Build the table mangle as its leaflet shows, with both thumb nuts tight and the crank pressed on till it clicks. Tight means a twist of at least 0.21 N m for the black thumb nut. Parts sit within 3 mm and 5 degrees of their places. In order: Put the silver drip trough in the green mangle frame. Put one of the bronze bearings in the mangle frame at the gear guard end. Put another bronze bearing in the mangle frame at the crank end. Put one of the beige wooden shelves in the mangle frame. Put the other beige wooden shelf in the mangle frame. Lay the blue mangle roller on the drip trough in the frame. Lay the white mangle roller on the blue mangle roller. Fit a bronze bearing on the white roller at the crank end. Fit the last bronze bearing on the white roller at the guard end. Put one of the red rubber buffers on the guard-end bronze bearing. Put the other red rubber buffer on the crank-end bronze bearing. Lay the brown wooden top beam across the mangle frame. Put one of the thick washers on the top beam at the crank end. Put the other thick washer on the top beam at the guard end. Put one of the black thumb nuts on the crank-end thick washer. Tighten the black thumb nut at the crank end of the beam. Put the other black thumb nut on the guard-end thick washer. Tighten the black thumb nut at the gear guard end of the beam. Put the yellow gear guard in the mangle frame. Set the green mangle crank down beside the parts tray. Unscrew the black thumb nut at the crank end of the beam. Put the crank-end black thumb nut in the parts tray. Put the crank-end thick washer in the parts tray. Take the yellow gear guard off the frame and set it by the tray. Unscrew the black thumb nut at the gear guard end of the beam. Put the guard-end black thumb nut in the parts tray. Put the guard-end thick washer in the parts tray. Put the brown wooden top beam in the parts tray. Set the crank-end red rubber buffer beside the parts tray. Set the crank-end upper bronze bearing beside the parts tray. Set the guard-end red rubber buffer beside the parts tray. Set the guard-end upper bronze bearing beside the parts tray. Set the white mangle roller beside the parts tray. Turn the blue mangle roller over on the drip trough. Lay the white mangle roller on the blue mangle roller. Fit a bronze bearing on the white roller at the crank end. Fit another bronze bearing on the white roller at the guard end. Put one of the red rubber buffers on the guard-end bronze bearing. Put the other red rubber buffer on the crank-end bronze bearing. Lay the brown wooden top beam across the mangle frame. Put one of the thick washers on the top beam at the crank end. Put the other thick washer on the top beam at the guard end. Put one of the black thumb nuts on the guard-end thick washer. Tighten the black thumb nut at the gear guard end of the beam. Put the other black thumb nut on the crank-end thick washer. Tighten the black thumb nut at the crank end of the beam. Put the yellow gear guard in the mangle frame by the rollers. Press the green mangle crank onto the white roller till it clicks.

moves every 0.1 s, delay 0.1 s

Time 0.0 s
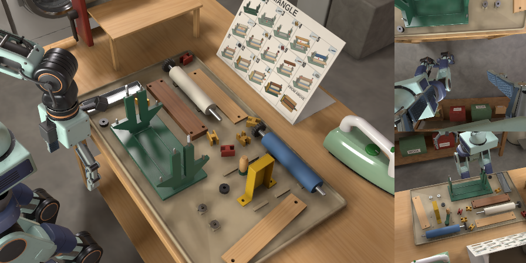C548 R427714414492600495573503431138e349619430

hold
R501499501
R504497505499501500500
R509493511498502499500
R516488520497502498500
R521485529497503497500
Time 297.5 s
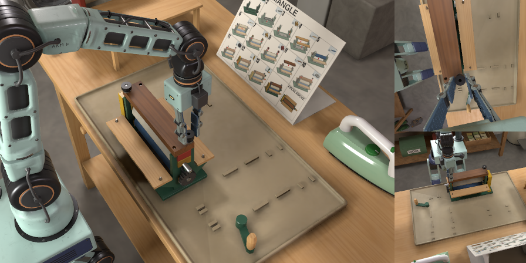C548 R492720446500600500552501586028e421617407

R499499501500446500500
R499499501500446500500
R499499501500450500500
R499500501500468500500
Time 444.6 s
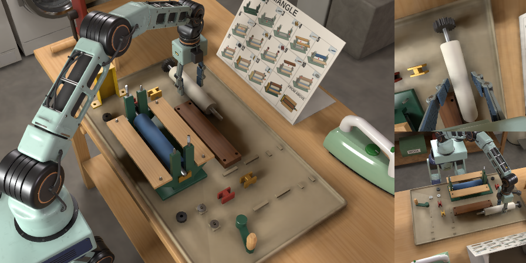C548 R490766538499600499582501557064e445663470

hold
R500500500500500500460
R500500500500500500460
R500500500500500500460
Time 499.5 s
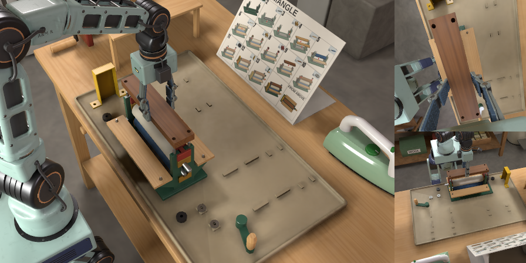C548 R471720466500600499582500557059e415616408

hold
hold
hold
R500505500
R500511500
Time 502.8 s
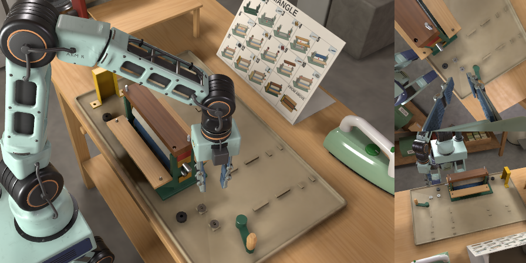C548 R508736412498600500598502520040e434621415

R502551498500507499500
R500546500500507499500
R499536501500505499500
R499526501500503499500
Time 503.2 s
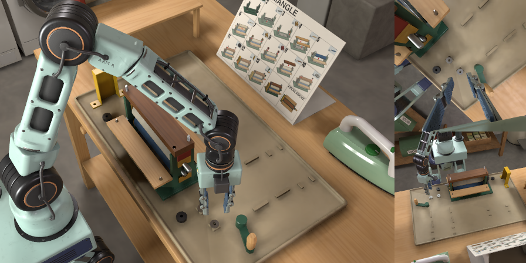C548 R509756412499600500599501510040e445627421

R499516501500502499500
R500510501
R500505500
R500502500
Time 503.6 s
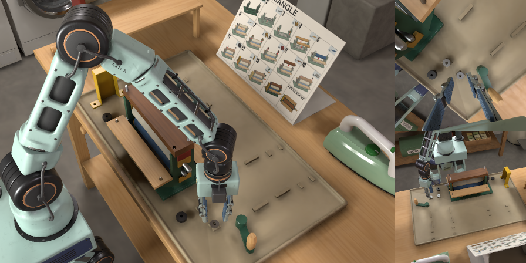C548 R509761412499600500600501508040e448628422

hold
hold
R500507500
R500514500
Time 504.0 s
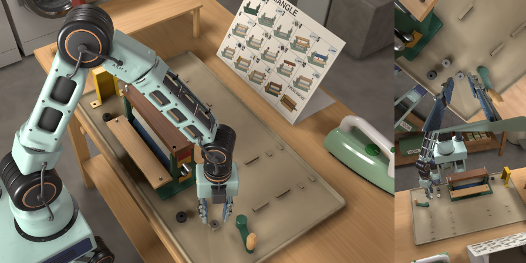C548 R509763412499600500600501508040e449629422

R500516500
R500513499
R500509499
R500506500500500501500
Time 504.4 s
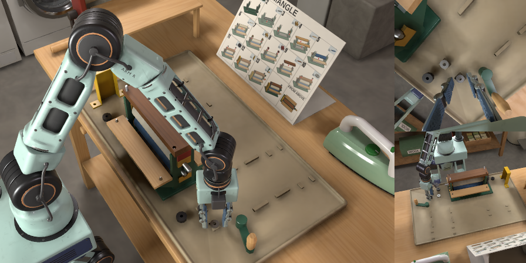C548 R509768412499600500600501508040e453631423

hold
R500502500
hold
R500500500500500499460
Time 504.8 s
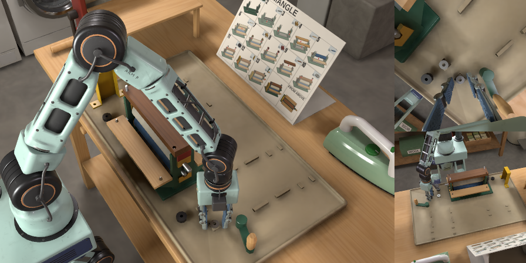C548 R509769412498600500600502508040e454632423

hold
hold
hold
hold
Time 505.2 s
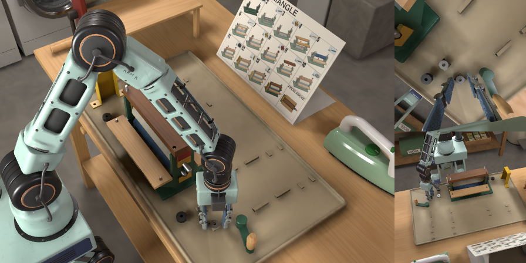C548 R509769412499600500600501508033e453632423

hold
hold
hold
R500497500
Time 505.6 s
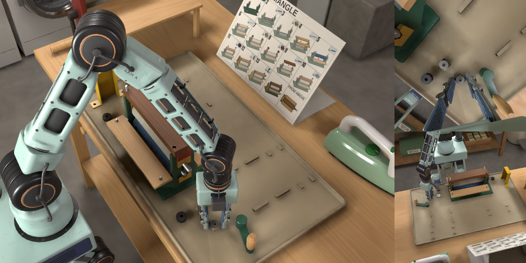C548 R509769412499600500600501508033e453632423

R500491500
R500481500500503500500
R500469500500508500500e481489501
R499466501500512500500
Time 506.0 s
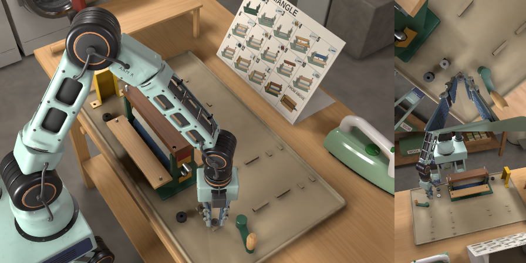C548 R509760412499600500600501501021e449629423

R499463503500515500500
R497459505500517501500
R495458510500518501500
R493461515500518501500
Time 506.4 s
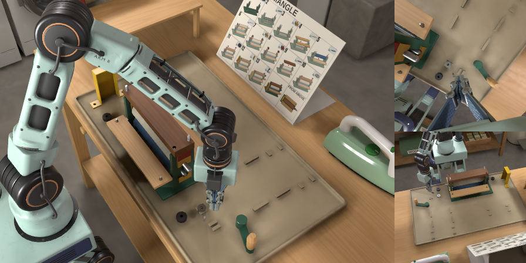C548 R507742415499600500597501476000e437623420

R491465518500517501500
R493478513500511501500
hold
R501501501500501500500
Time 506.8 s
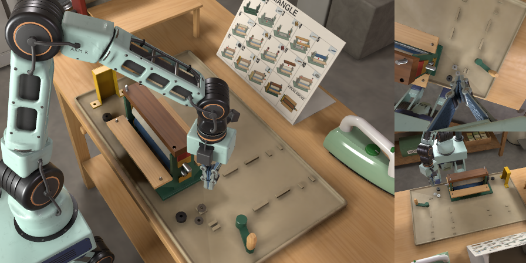C548 R505734419499600500593501463000e430620417

R501501500
hold
R499501500500501500536
R497504499500502500500
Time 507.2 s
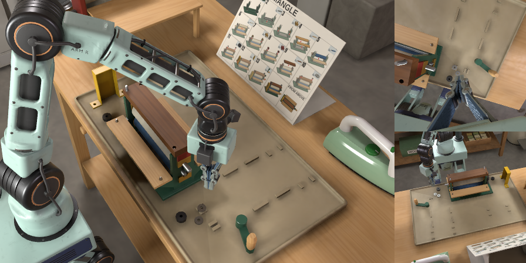C548 R505735419499600500592501462005e430620417

R494508497500505500500
R492515495500510500500
R491522494500514500500
R491526495500517500500
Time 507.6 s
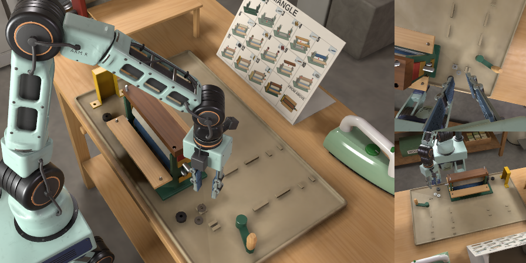C548 R502741417499600500587501450036e430620418

R492527495500518500500
R493528496500518500500
R495527497500517500500
R497526498500515500500
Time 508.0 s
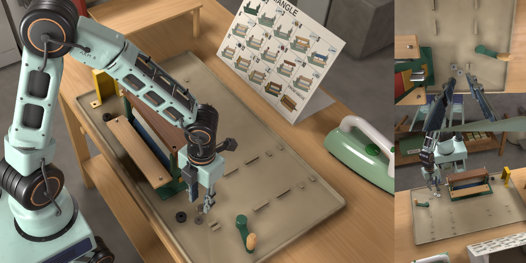C548 R499755416499600500568501427036e435623423

R498522499500513500500
R499517500500510500500
R500512500500507500500
R500508499500504500500
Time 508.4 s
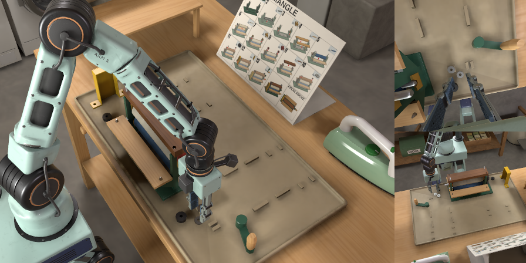C548 R498761415499600500558501419036e441626427

R500505500
R500503500
R500502500500500500500
hold
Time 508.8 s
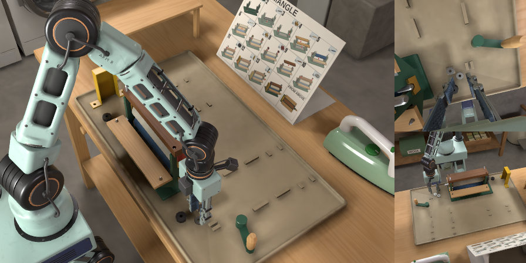C548 R499763415499600500557501418036e442627427

hold
R499507500
R499514501
R500515501e511508508
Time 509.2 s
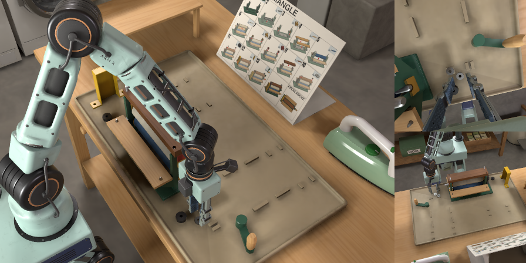C548 R498767415499600500557501418036e444628428

R500513500
R500509500
R500505500
R500502500
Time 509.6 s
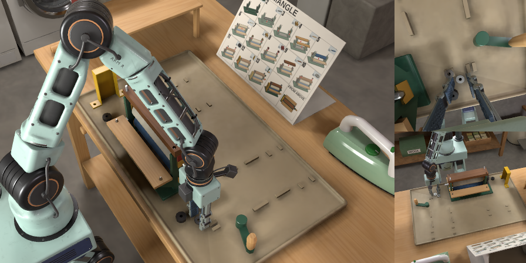C548 R498770416499600500557501418036e447630430

R500503500
hold
R500503500500500500490
R500503500500500500490
R500503500500500501490
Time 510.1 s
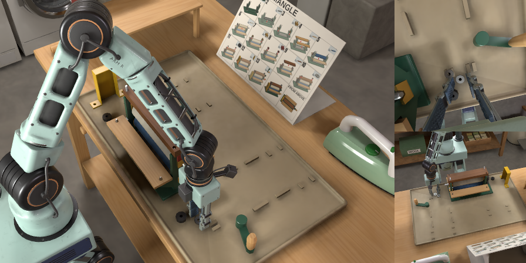C548 R498770416499600500557500418033e447630430

R500503500500500501467
hold
hold
hold
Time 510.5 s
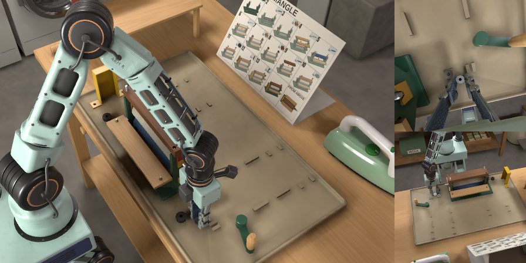C548 R498770415499600500557501418023e447630430

hold
R499499501
R499492501
R500480500
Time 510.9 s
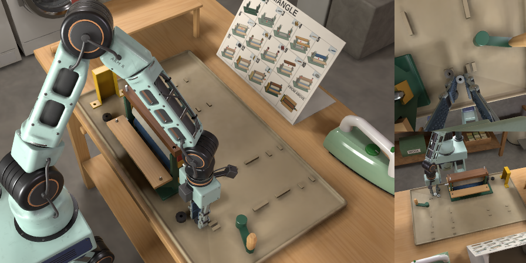C548 R498768416498600500557501418023e446630430

R500469500
R500459500500500500500
R500451500
R500446502
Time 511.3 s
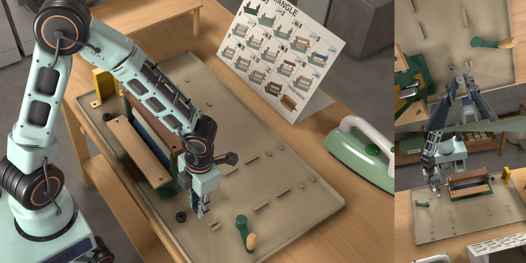C548 R498751415499600500557501418023e434623423

R499447505
R497448513
R495451522
R493457532
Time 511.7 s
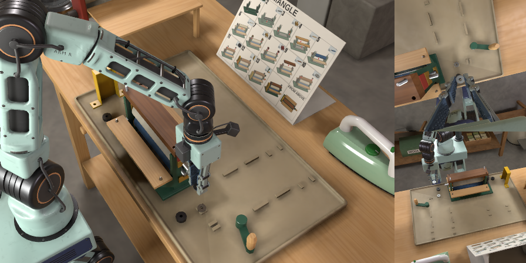C548 R497729421500600500557500418023e421617410

R492464540
R491469543
R490474544
R491484537
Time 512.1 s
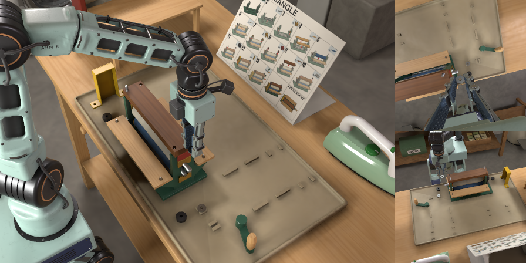C548 R493715438499600499557500418023e417616407

R494498528
R496506517
R499508508
R500506502
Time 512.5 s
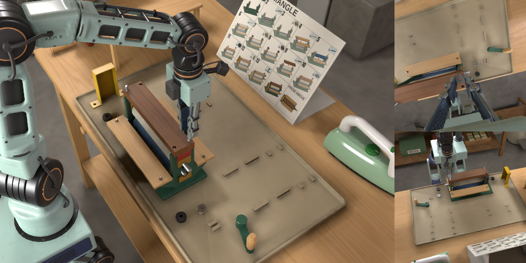C548 R492716447499600499557500418023e418617410

R500504500
R500502500
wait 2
R500501500
R500503500
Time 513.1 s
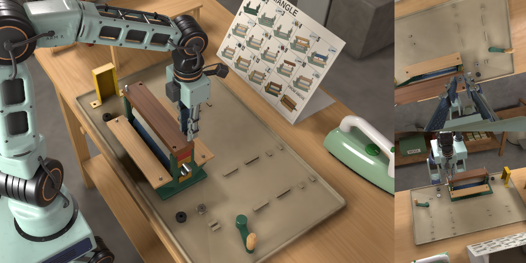C548 R492717447499600500557500418023e418617411

R500505500
R500505500
R500505500
R501505500
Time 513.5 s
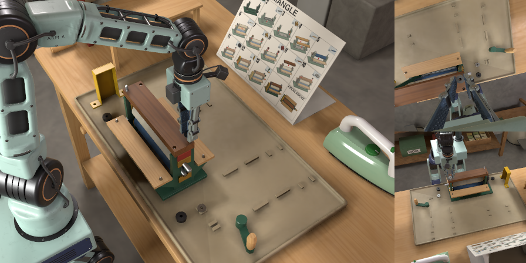C548 R491719447499600500557500418023e418617412

R501506500
R500506500
R500505500
R500505500
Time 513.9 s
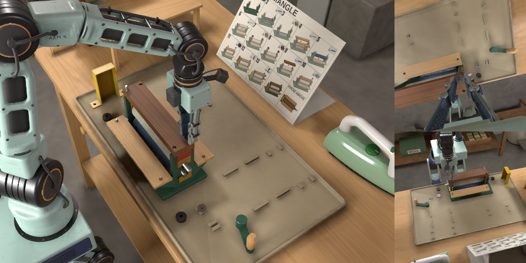C548 R492721447499600500557500418023e419617413

R500505500
R500504500
R500502500
R500500500
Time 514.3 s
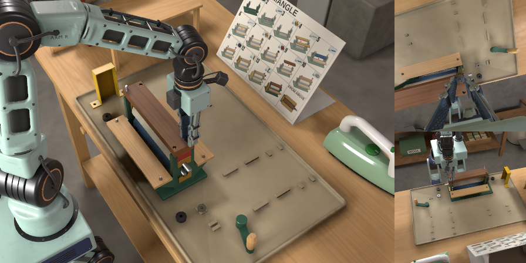C548 R492723447499600500557500418023e419617414

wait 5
R500500500500500500515
R500500500500501500507
hold
hold
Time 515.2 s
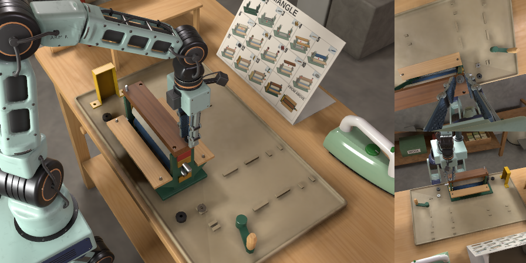C548 R492723447499600500556500417030e419617414

R500499500
R500492499
R501483497500498499500
R503480493500493499500
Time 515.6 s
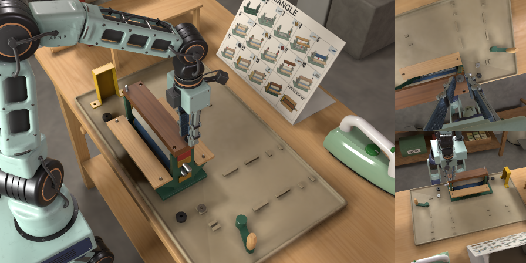C548 R492719446500600500557500418030e418617411

R504483488500487500510
R507492483500483500500
R508500479500481500500
R508506477500481500500
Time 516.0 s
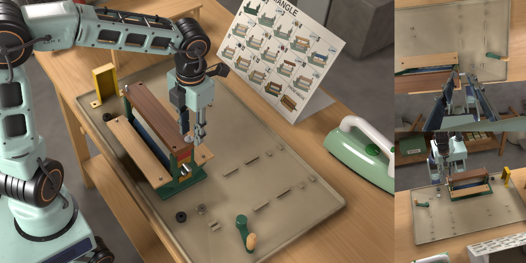C548 R495716438500600500577500436040e417616408

R508510478499482500500
R508513480499482500500
R507515482500482500500
R506518484500482500500
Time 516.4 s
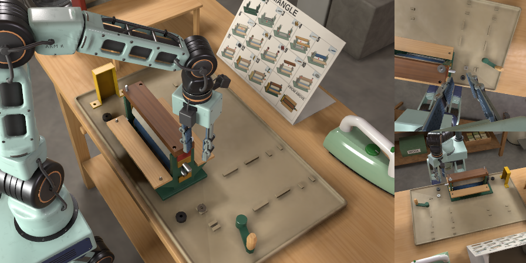C548 R498722429499600500591501459040e420617409

R505520486500482499500
R504521489500481499500
R503523491499481499500
R503524494499482500500
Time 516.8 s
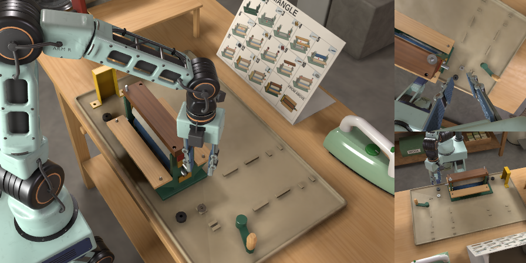C548 R500731425500600500599500486040e423618413

R502524496500482500500
R501524497500482499500
R500525498500481499500
R500525500500481500500
